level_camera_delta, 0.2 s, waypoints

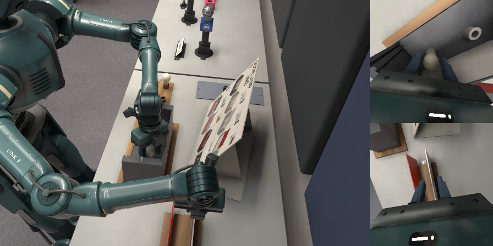R 71 768 525, 3 94 35, 100 1 -9, 30. L -65 866 790, 0 100 0, 74 0 67, 48. Base. Camera 927, 4 67 74, 100 -5 0

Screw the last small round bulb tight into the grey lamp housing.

R500500500 L500483500500500500500 B500500500
